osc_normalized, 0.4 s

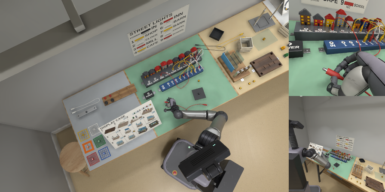R 441 -310 36, 57 16 -81, 27 -96 0, 1, tips 14 29 90, 15 47 92, 5 38 53, -9 36 47. Base. Camera 249 46 1687, 22 -18 -96, -84 -53 -9

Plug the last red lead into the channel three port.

[0.009, -0.095, 0.014, -0.061, 0.146, 0.327, 0.99, 0.000, 0.000, 0.000, 0.000, 0.000, 0.000, 0.000, 0.000, 0.000, 0.000, 0.000, 0.000, 0.000, 0.000, 0.000]
